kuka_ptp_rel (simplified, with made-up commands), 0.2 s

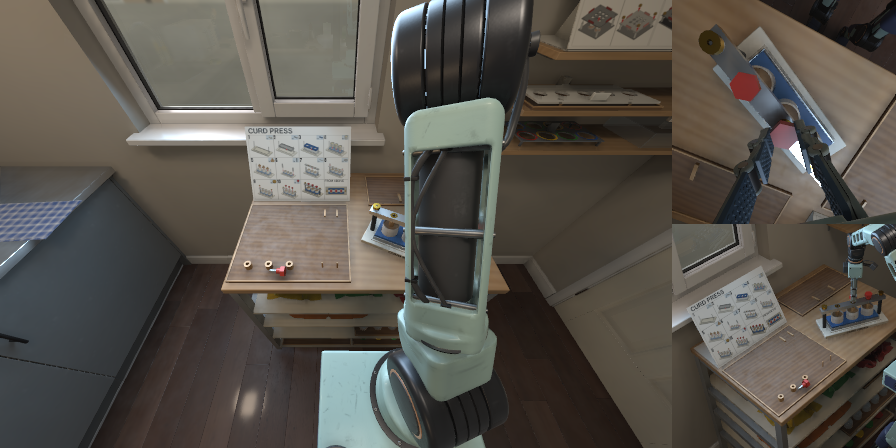R joints -18 29 -43 105 23 55 104, 481 -126 1051, 0 0 -100, -66 75 0, 30. Torso joints 428. Base. Camera -2 135 1561, 65 0 -76, 1 -100 0

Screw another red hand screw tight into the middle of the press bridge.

PTP_REL {A1 -3.78, A2 1.81, A3 -5.28, A4 0.21, A5 3.69, A6 0.91, A7 20.88}
GRIP(20.3)
